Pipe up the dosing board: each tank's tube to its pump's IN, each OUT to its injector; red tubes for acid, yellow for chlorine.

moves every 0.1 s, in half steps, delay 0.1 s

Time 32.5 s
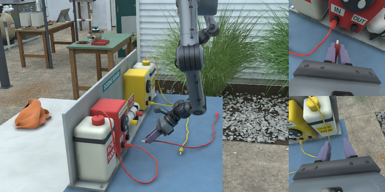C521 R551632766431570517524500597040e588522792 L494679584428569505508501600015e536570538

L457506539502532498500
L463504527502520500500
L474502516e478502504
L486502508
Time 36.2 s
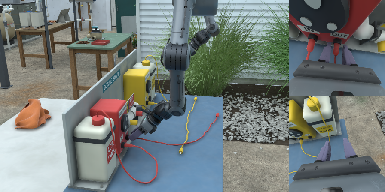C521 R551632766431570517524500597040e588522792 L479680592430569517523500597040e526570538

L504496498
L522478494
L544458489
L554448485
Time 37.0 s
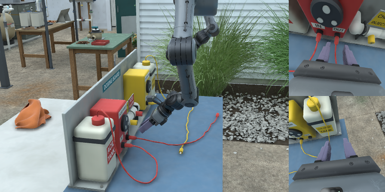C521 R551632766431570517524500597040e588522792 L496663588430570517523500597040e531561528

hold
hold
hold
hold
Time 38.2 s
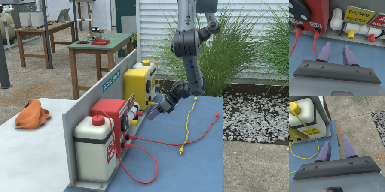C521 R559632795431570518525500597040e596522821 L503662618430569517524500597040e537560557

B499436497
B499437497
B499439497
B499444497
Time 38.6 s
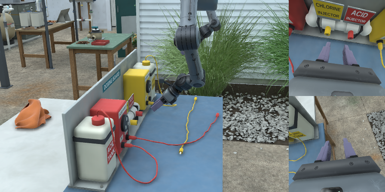C521 R567632823431570518526500597040e604522848 L509662646430569518525500597040e543560585

B499451497
B499460498
B500470498
B500481499
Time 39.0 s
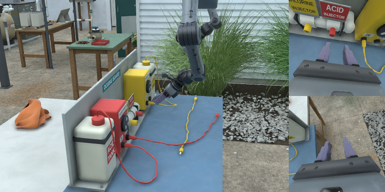C521 R572632841431570519527500596040e609522866 L513662665430569519526500597040e546560603

hold
hold
hold
hold
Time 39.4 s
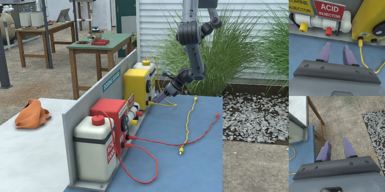C521 R573632842431570519527500596040e610522868 L513662666430569518526500597040e546560605

hold
hold
L520512526500516500500
L541526553500530500500
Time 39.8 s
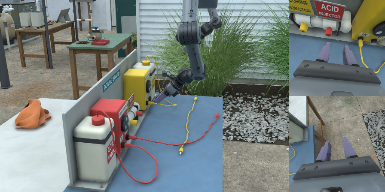C521 R573632842431570519527500596040e610522868 L515663668431569522531500595040e547561605

L555538565500536500500
L559546567500536500500
L563548569500536500500
L567548571500534500500
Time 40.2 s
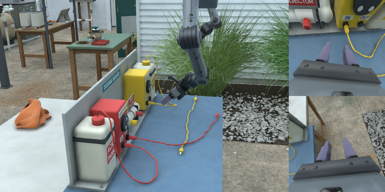C521 R573632842431570519527500596040e610522868 L528673683439569540555500583040e549568613

L567546571500534500500
L569542573500534500500
L567536575500534500500
L571530579500536498500e499530548
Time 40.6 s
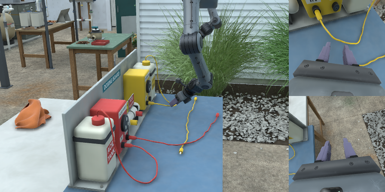C521 R573632842431570519527500596040e610522868 L543682700451569554575501566040e552576623

L568522581500536498500e493526546
L567514579500536500500e493524544
L567504579500536500500
L563496579500536500500
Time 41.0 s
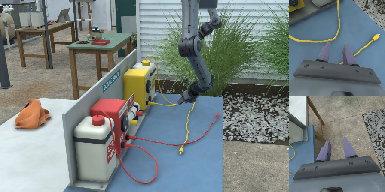C521 R573632842431570519527500596040e610522868 L558685717468569565590501543040e551582633

L559490579500534498500
L557486577500534498500
L551480573500536500500
L545478569502536500500
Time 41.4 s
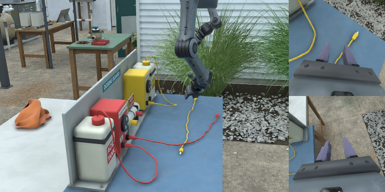C521 R573632842431570519527500596040e610522868 L570682735486569572598501518040e546584640

L541482563500536498500
L537488559500536498500
L529498551500536500500
L525510542500534500500
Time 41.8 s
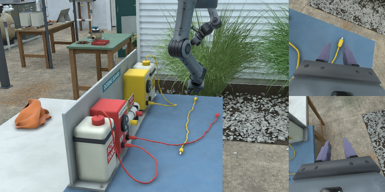C521 R573632842431570519527500596040e610522868 L578680748506568573600501491040e539585648

L517526532500528500500
L512534524500520498500
L506524512500510498500
hold
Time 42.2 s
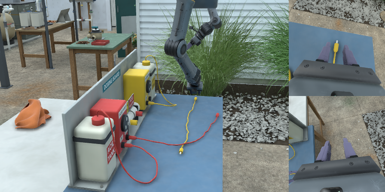C521 R573632843431570519527500596040e610522868 L581685753518568571597500475040e537587657

hold
hold
L504524516500500500488
L509546528
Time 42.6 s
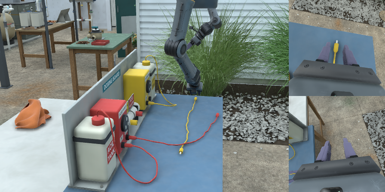C521 R573632842431570519527500596040e610522868 L581689755518568571597500475040e539587660

L511548528
L504540512
L500522500
hold
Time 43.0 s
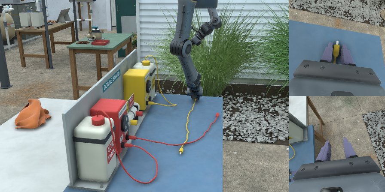C521 R573632842431570519527500596040e610522868 L583696758518568571597500475028e545589668

hold
L500502500500500500472
hold
L500500500
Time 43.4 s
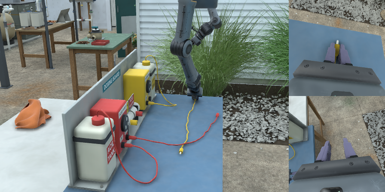C521 R573632842431570519527500596040e610522868 L583696758518568571597500475015e546589668

hold
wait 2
L492476496500490500500
L484452492500478500500
L478450486500470500500
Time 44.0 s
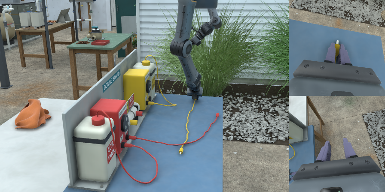C521 R573632843431570519527500596040e610522868 L581693757515568572598500480015e544589663

L472460485500466500500
L466466479500464500500
L458470475502464502500
L457476469502464502500
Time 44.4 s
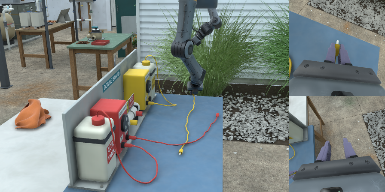C521 R573632842431570519527500596040e610522868 L575684753496568573600500506015e547588652

L453478467500464500500
L449482465500464500500
L445486463500464502500
L445488461500466500500
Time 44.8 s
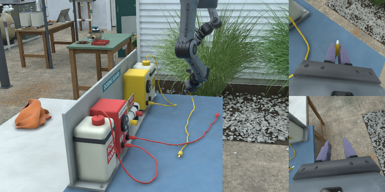C521 R573632842431570519527500596040e610522868 L562679744474568568593500536015e550586645

L443490459500466500500
L441492459500464500500
L441496457500464500500
L439498457500464502500
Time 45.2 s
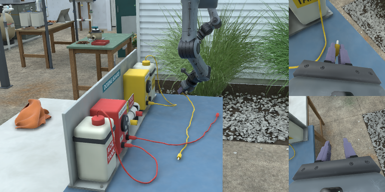C521 R573632842431570519527500596040e610522868 L551677736459568560582500557015e553585640

L439500459500464502500
L443502461500464500500
L441502461500466500500
L443504463498466500500
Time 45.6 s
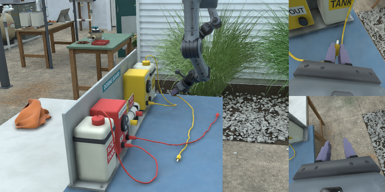C521 R573632842431570519527500596040e610522868 L536677726442568545562500579015e556585639

L447504467498464500500
L449504473500464500500
L450506475500464500500
L452506477500466500500
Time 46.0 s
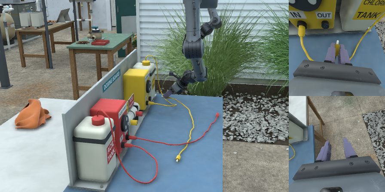C521 R573632842431570519527500596040e610522868 L525678720433568530541500591015e559586643

L458504483500468500500
L462504491500480500500
L470502499
L482502498
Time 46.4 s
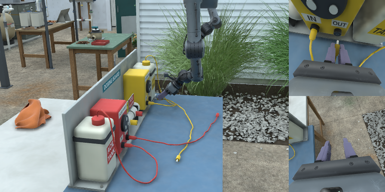C521 R573632843431570519527500596040e610522868 L517679717429568517523500597015e559587647

hold
hold
hold
L492500504498498500500
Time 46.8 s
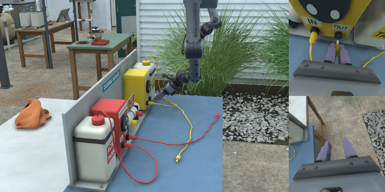C521 R573632842431570519527500596040e610522868 L515680717429568517523500597015e559587647

L486498506498496500500e490504510
L484498506e488502506
L486500502
L484500504
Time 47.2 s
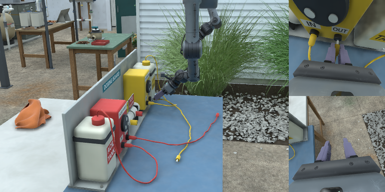C521 R573632842431570519527500596040e610522868 L512680718429568515522501598015e557587648

L484498506
L488498504
L488498504502500502500
hold
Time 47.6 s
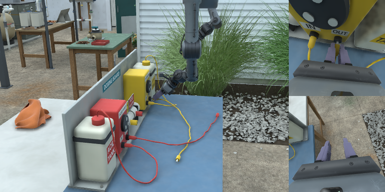C521 R573632842431570519527500596040e610522868 L511680718429569515521501598015e556587648

hold
L474498506502500506500
L458496509504500510500
L448494513504500512500
L438492515504500512500
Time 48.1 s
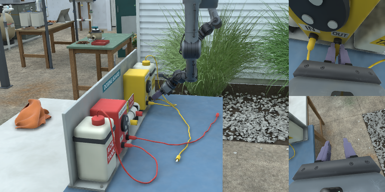C521 R574632842432571519527500596040e610522868 L509680718427567516522500598015e555588649

L438486515
L448484513
L468490507502498506500
L488498504502498500500
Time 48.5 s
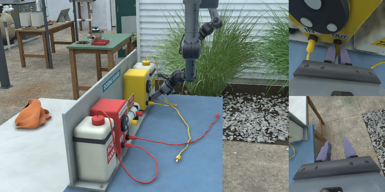C521 R574632842432571519527500596040e610522868 L509680719429568516522501598015e555587648

L498500502502498500500
L502500500
L504500500
hold
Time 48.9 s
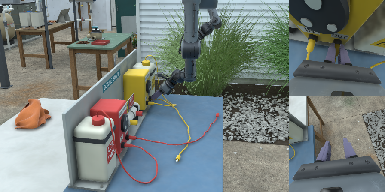C521 R573632842431570519527500596040e610522868 L509680719429568516521500598015e555587648

hold
L504500500500500500525
hold
hold
hold
